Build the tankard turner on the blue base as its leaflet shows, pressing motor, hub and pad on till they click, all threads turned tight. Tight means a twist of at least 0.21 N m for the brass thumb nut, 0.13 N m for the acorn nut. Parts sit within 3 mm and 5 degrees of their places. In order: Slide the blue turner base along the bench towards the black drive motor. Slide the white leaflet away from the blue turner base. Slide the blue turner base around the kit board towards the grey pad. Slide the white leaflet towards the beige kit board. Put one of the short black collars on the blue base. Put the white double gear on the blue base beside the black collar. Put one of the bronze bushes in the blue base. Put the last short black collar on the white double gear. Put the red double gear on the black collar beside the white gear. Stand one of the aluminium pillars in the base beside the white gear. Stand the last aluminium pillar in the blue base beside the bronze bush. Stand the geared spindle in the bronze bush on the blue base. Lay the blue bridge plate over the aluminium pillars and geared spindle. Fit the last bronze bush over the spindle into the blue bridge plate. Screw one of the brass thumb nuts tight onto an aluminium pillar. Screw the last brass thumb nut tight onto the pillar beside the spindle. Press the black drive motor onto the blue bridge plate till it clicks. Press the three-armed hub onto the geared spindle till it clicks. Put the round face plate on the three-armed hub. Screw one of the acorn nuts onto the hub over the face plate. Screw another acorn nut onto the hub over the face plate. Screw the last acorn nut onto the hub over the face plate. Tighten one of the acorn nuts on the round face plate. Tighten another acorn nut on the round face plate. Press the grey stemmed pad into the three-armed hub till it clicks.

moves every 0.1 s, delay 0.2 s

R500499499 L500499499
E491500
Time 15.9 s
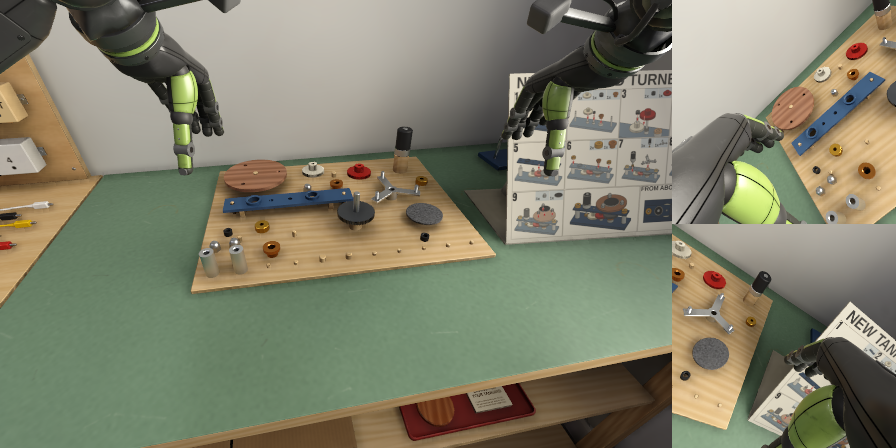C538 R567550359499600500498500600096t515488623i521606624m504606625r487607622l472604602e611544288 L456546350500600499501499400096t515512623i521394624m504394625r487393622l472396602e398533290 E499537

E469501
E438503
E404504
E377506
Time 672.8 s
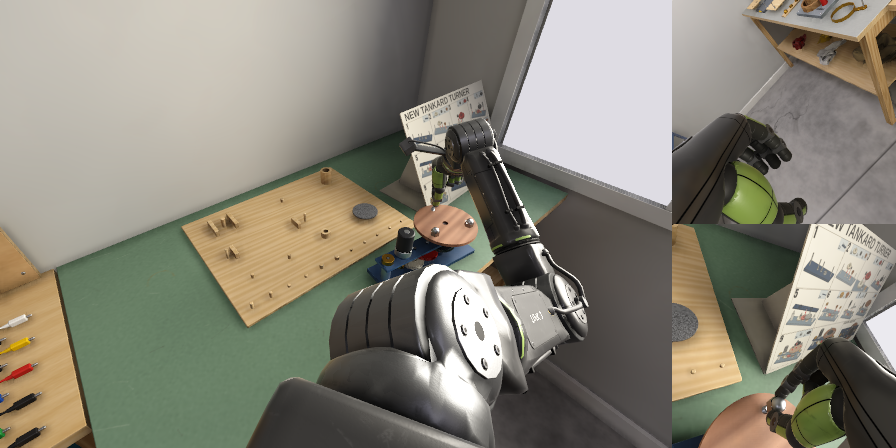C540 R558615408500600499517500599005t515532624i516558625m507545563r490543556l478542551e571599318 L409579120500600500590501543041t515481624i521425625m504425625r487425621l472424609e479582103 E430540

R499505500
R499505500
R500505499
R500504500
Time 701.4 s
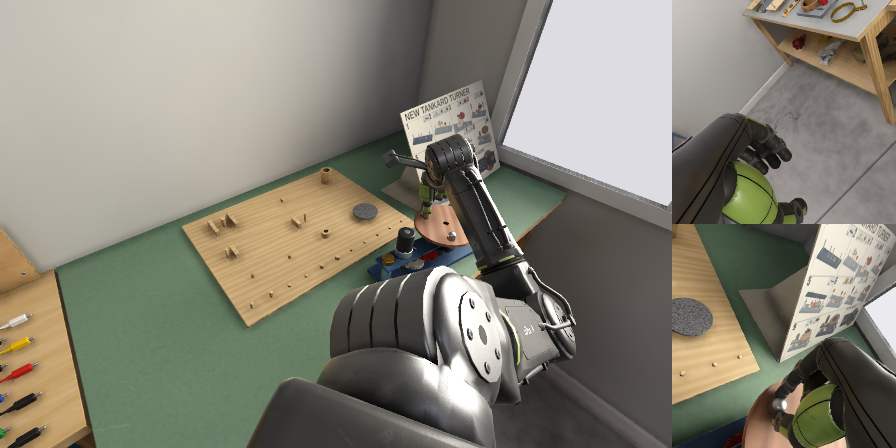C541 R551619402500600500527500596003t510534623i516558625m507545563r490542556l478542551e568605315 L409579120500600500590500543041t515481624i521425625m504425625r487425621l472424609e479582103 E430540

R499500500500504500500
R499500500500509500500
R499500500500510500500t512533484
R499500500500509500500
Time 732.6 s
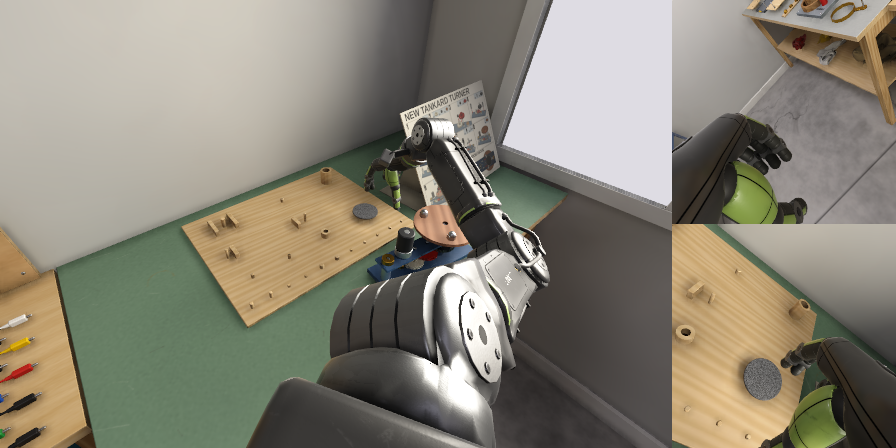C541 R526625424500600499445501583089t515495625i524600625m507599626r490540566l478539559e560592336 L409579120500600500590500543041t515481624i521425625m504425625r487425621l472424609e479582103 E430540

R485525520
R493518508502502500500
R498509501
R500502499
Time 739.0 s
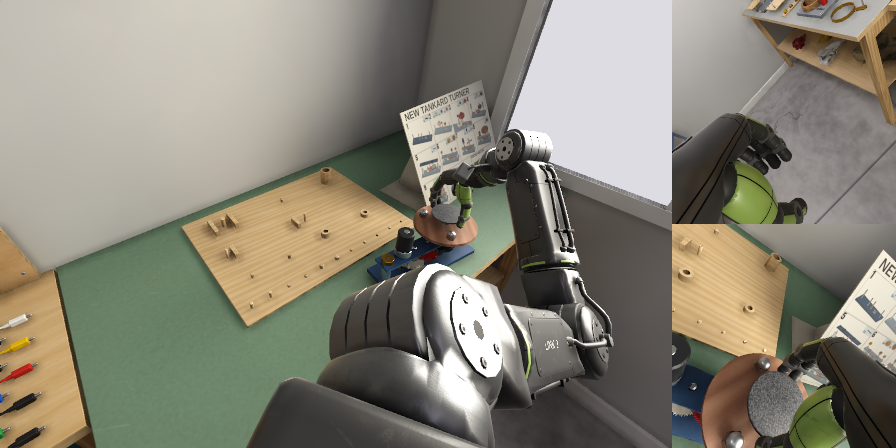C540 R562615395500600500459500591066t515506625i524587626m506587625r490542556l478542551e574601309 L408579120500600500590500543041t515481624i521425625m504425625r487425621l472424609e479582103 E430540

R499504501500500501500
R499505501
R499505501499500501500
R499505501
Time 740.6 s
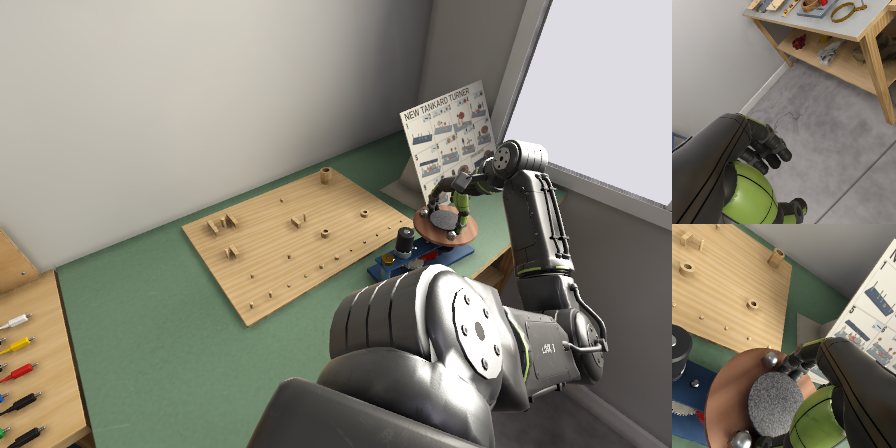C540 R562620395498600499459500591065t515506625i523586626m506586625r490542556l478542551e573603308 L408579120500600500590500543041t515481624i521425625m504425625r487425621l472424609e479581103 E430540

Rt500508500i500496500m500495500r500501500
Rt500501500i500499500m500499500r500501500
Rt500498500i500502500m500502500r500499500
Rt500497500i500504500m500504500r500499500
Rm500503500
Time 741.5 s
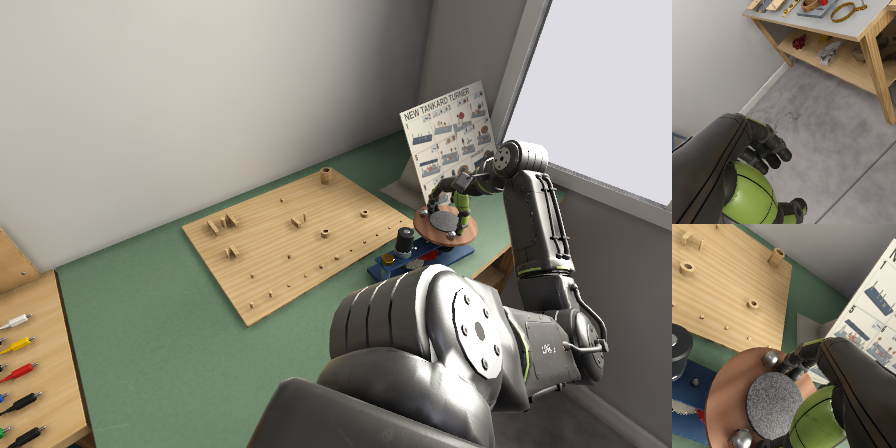C540 R562620395498600499459500591073t515502625i524590626m506590625r490542556l478542551e573603308 L408579120500600500590500543041t515481624i521425625m504425625r487425621l472424609e479582103 E430540

R499492500
R499488500t500501500m500502500r500499502l500499502
R499487500t500499500i500501500r500499503l500499503
R498489500r500499507l501497504
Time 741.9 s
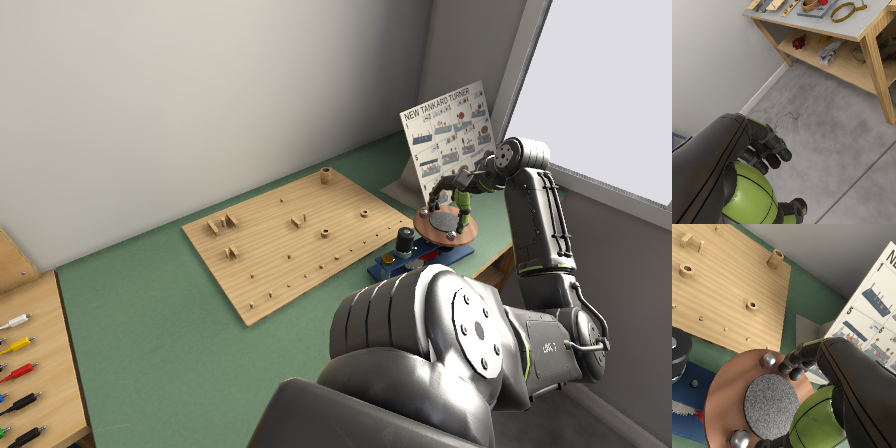C540 R562617395498600499459500591073t515503625i524590626m506591625r490541557l478541551e573602309 L408579120500600500590501543041t515481624i521425625m504425625r487425621l472424609e479582103 E430540

Rl501499505
R499498501
Rr500501503l500500503
R499499500r500500502
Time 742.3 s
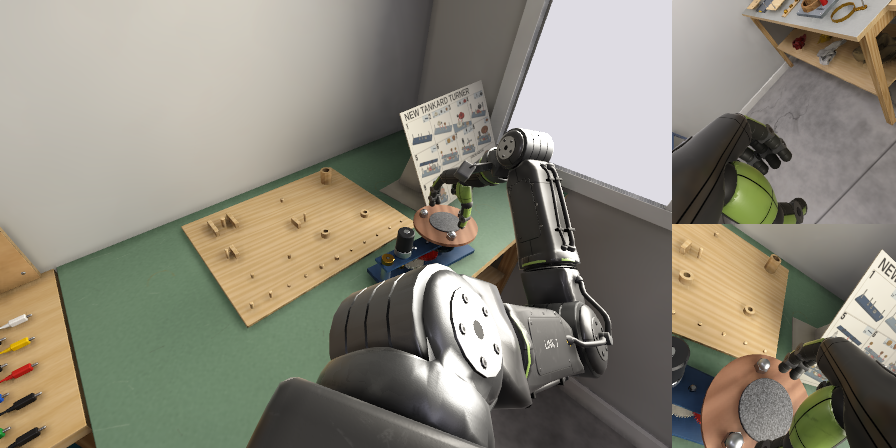C540 R562615395498600499459500591075t515502625i524591626m506592625r490540563l478539557e574601310 L408579120500600500590501543041t515481624i521425625m504425625r487425621l472424609e479582103 E430540

R499501500t500504500i500496500m500495501r500500502l501499502
R499506500l501500502
R499508500i500496500m500495500r500500501
Rt500504500i500496500m500495500
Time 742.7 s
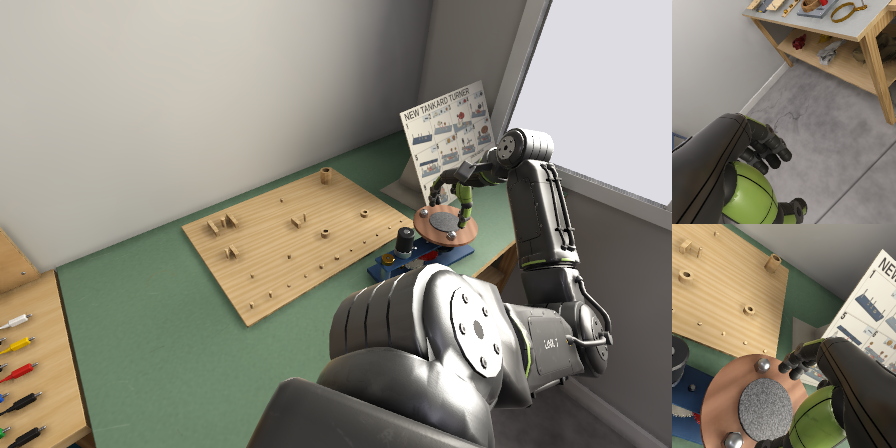C540 R562616395498600499459500591069t515505625i524588626m506588626r490540566l479539559e574601310 L408579120500600500590501543041t515481624i521425625m504425625r487425621l472424609e479582103 E430540

R499501501i500496500m500495500
Rt500504500i500496500m500495500
Rt500504500i500496500m500495500
R499499500i500496500m500494500
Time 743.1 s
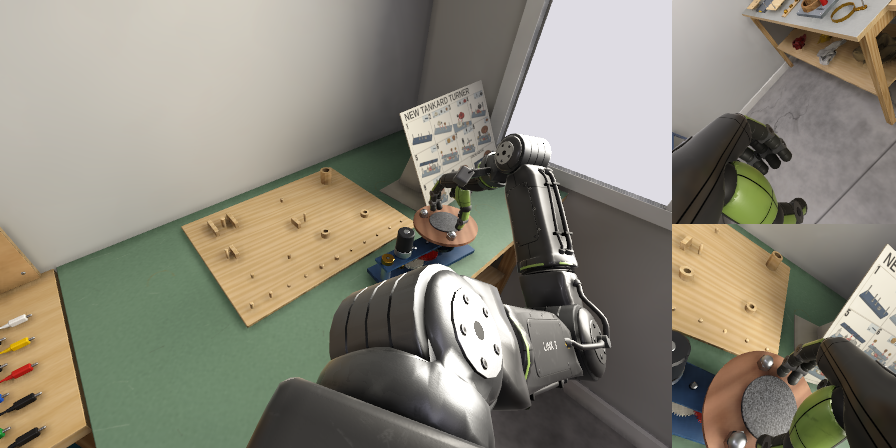C540 R562617395498600499459500591060t515508625i524584626m506583626r490540566l479539560e573602309 L408579120500600500590501543041t515481624i521425625m504425625r487425621l472424609e479582103 E430540

Rt500504500i500495500m500495500
Rt500504500i500495500m500494500
Rt500504500i500495500m500494500
Rt500504500i500494500m500494500
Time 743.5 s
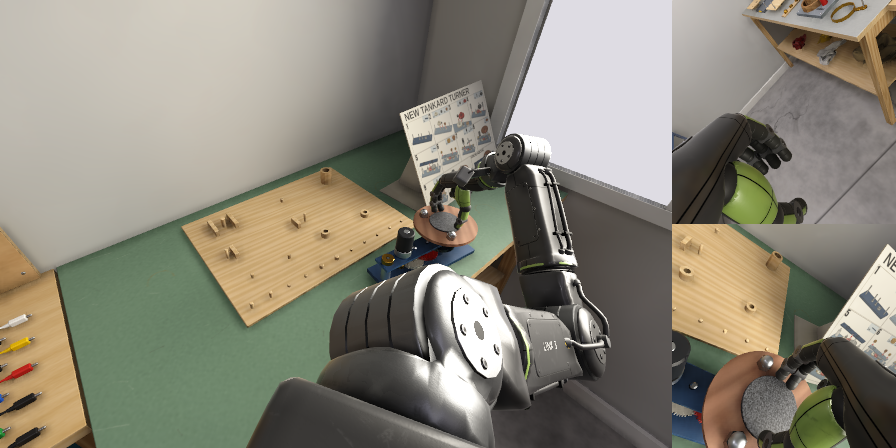C540 R562617395498600499459500591050t515513625i524578626m506576626r490540566l479539560e573602309 L408579120500600500590501543041t515481624i521425625m504425625r487425621l472424609e479582103 E430540

Rt500504500i500494500m500494500
Rt500505500i500494500m500494500
Rt500505500i500494500m500494500
Rt500505500i500494500m500494500
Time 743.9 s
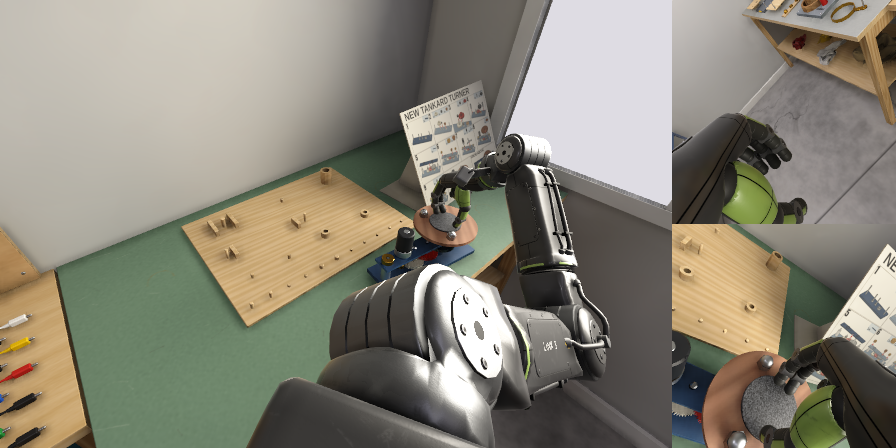C540 R562617395498600499459500591037t515517625i524571626m506569626r490540566l479539560e573602309 L408579120500600500590501543041t515481624i521425625m504425625r487425621l472424609e479582103 E430540

Rt500505500i500494500m500494500
Rt500505500i500494500m500494500
Rt500506500i500494500m500494500
Rt500506500i500494500m500494500
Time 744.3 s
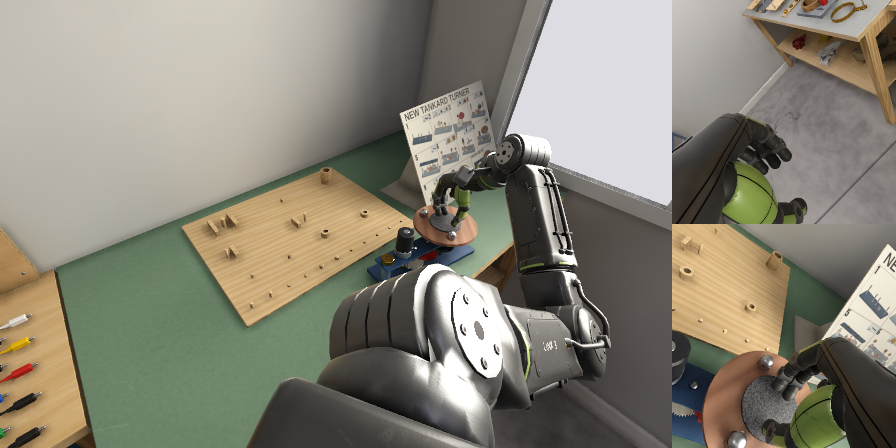C540 R562617395498600499459500591024t515523625i524564626m506561626r490540566l479539560e573602309 L408579120500600500590501543041t515481624i521425625m504425625r487425621l472424609e479582103 E430540

R499500500t500506500i500494500m500494500
R499503500t500506500i500494500m500494500
R499505500t500506500i500493500m500495500
R499505500t500506499i500493499
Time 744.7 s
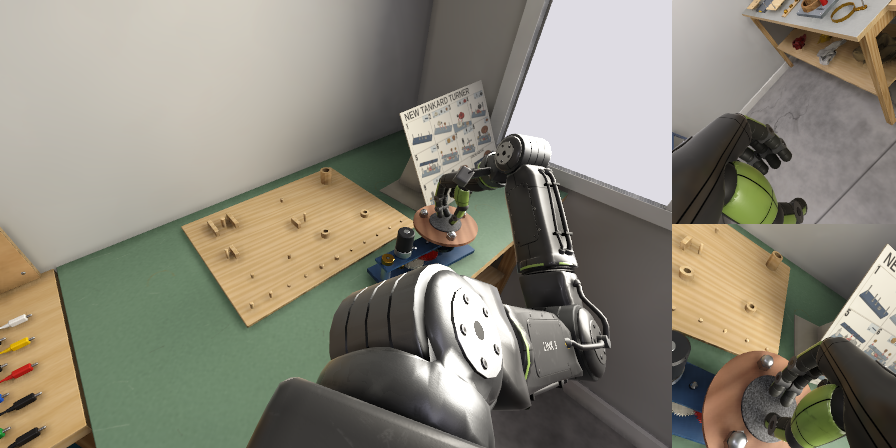C540 R562618395498600499459500591010t515530625i524557626m506554626r490540566l479539560e573602309 L408579120500600500590501543041t515481624i521425625m504425625r487425621l472424609e479582103 E430540

R499505500t500506499i500495499m500498499
R500508500t500506500
R500510500
R500512500t500505500
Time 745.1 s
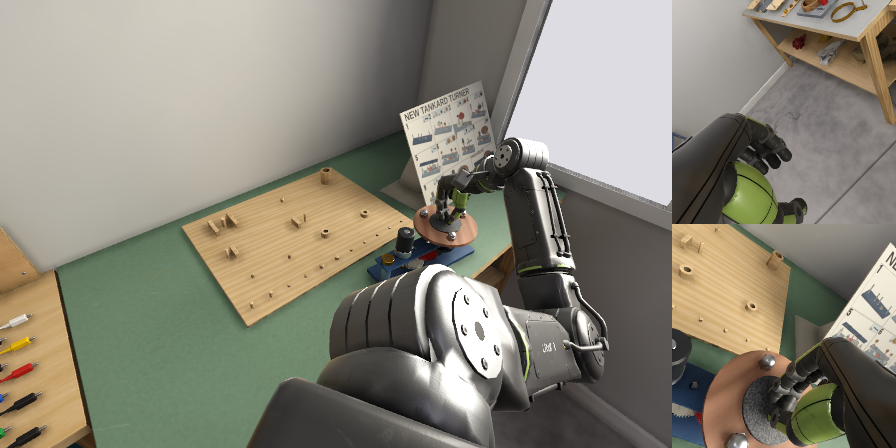C540 R562619396498600500459499591000t515536624i524551626m506550625r490540566l479539560e573603309 L408579120500600500590500543041t515481624i521425625m504425625r487425621l472424609e479582104 E430540

R500514501t500506500
R501516502t501506498i499497499m500498499r500500499l500500499
R501518502t502511496i498495498m500495498r500500497l500500497
R500502503t502515494i498493498m499493497
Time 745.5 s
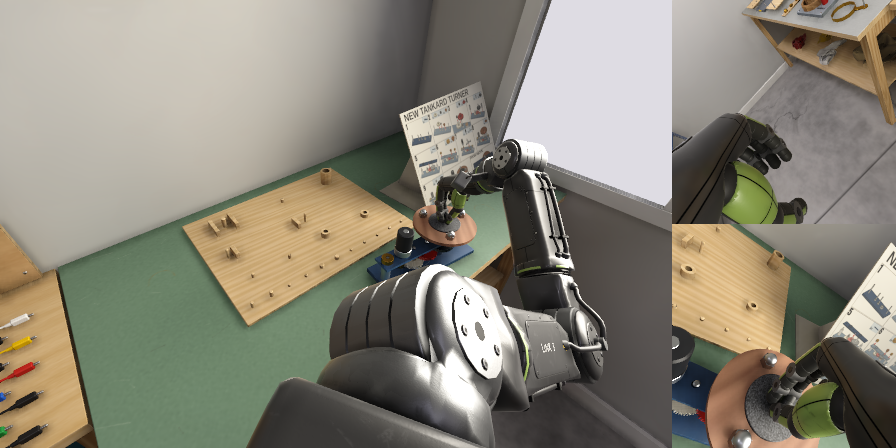C540 R562619397498600500459499591000t514540625i524550625m506551625r490540566l479539560e573603311 L409579121500600500590500543041t515481624i521425625m504425625r487425621l472424609e479582105 E430540

Ri498494498r500500497l501500497
Rt502513495r500500497l501501498
Rl501501498
R499502499501500500500r500500497l500500498 L499501498
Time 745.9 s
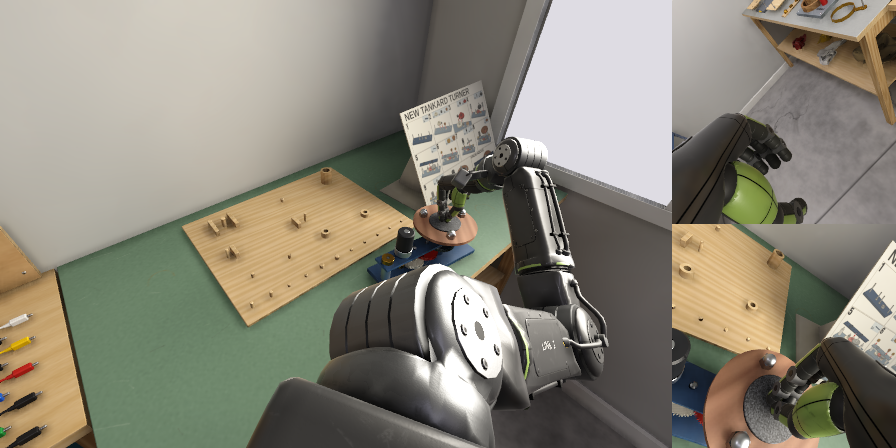C541 R562619396498600499459500591000t515542624i523549625m506549625r490540562l479539556e573602309 L408578120499600500590501543041t515481624i521425625m504425625r487425621l472424609e479581103 E430540

Rr500500497l500500498
R500501500
R500494500t502506498i500500499m500500499r500500499
R499484500t501488501i503518503m501517502r500500503l500500502
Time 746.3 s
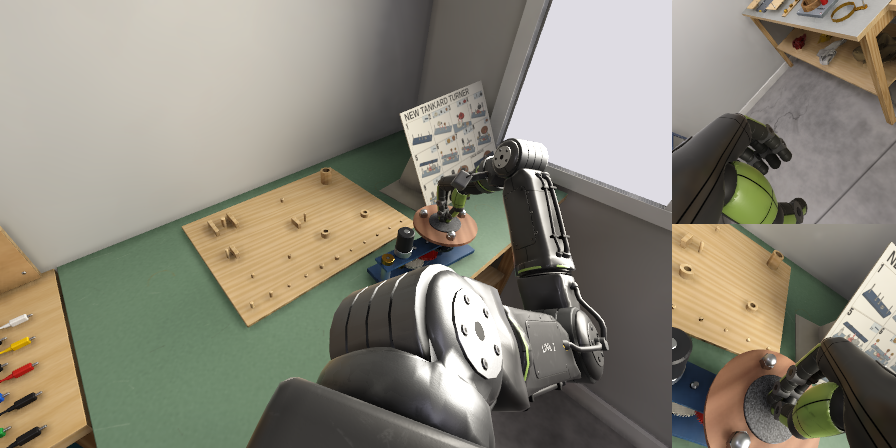C540 R562619396498600500459499591000t514542624i523549625m506549625r490540559l479540554e573603309 L408579120500600500590500543041t515481624i521425625m504425625r487425621l472424609e479582104 E430540

R498473498t500471501i501531501m501531501r500499504l500499506
R497466494t500467501m500527501r500499504l500499505
R493465483i498521498m500521499r500500502l500500504
R489469471r500500502
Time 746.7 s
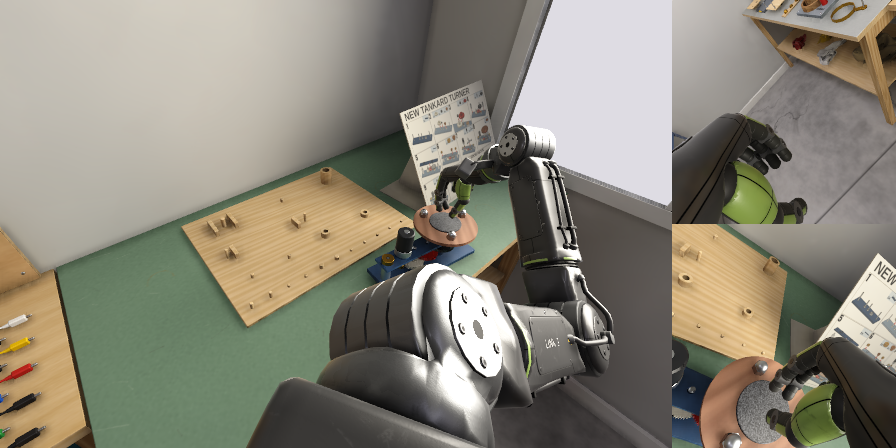C541 R562609394498600500459499591040t515520625i525575627m506575626r490539563l478539558e575599310 L408579120500600500590501543041t515481624i521425625m504425625r487425621l472424609e479582103 E430540

R487471464499500500500
R486473463t500499500i500501500r500500502
R488478469
R491485478r500501501
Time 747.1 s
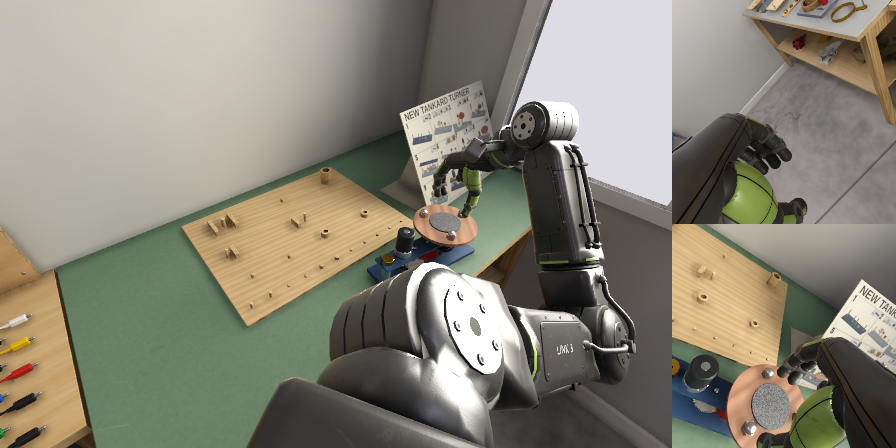C540 R557596380498600500459499591061t515509624i523585625m506584625r490539565l478540560e578598306 L408579120499600500590501543041t515481624i521425625m504425625r487425621l472424609e479582103 E430540

R495492489
R498497497
hold
hold
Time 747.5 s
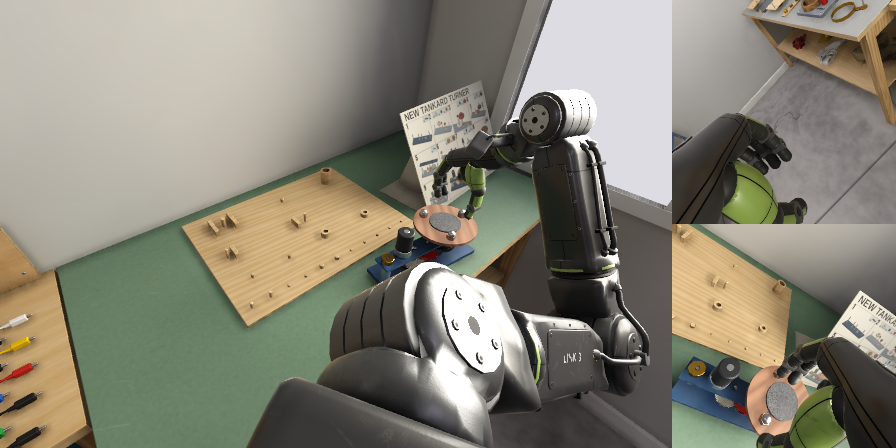C540 R555592374498600499459500591060t515509625i523584626m506584625r490540566l478540560e578597304 L408579120500600500590500543041t515481624i521425625m504425625r487425621l472424609e479582104 E430540

hold
hold
hold
hold
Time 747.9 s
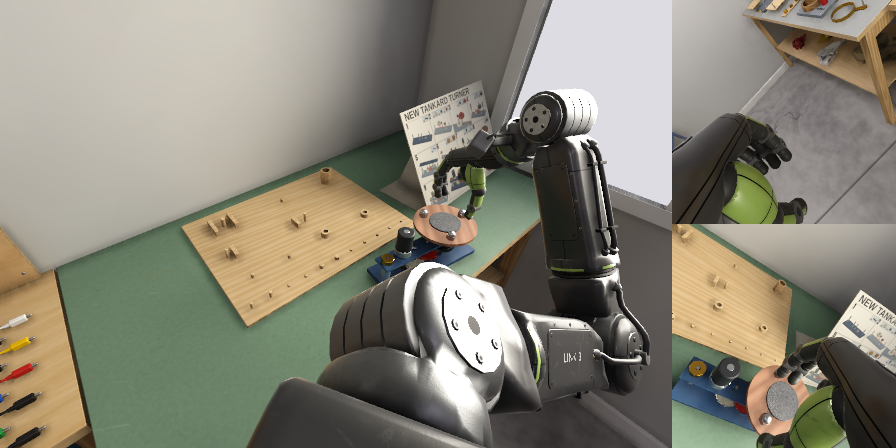C540 R555592374498600499459500591060t515509625i523584626m506584625r490540566l478540560e578597304 L408579120500600500590500543041t515481624i521425625m504425625r487425621l472424609e479582103 E430540

hold
hold
hold
hold
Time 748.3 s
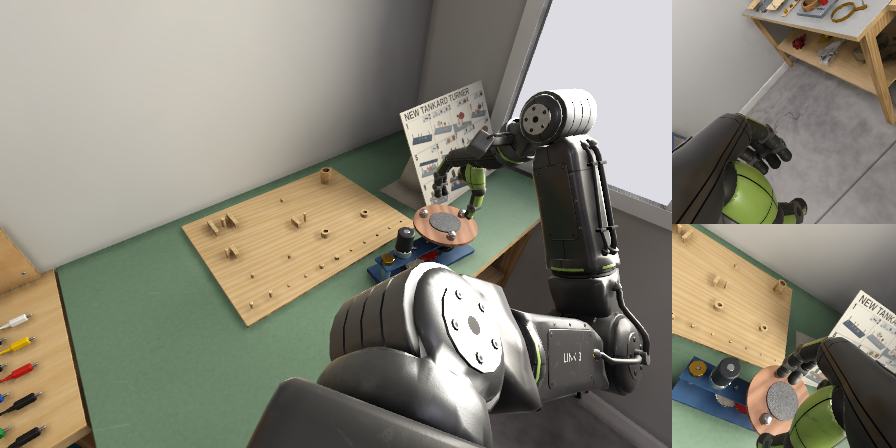C540 R555592374498600499459500591060t515509625i523584626m506584625r490540566l478540560e578597304 L408579120500600500590500543041t515481624i521425625m504425625r487425621l472424609e479582103 E430540

hold
hold
hold
hold
